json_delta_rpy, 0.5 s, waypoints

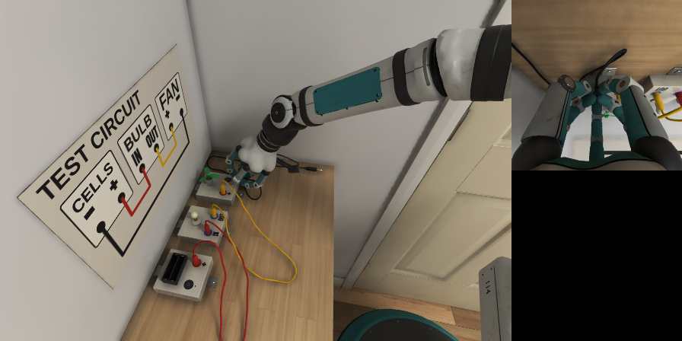R 739 -92 911, 46 13 -88, 52 76 39, 12, tips 0 -18 144, 16 -5 144, 6 7 139, -10 13 144, -8 -4 139. Camera 464 326 1452, 33 -61 -72, -88 -47 -1

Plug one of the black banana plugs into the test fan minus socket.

{"arm": {"position": {"x": -0.3, "y": 0.6, "z": -18.6}, "rotation": {"roll": 0.7, "pitch": -1.4, "yaw": 0.0}, "grip": 0.12, "thumb": {"thumb_x": 1.0, "thumb_y": -0.4, "thumb_z": 0.2}, "index": {"index_x": -1.7, "index_y": -2.9, "index_z": 0.2}, "middle": {"middle_x": 3.4, "middle_y": 6.3, "middle_z": 4.4}, "ring": {"ring_x": -1.0, "ring_y": 1.7, "ring_z": 0.8}, "little": {"little_x": -6.3, "little_y": -1.9, "little_z": 4.0}}}
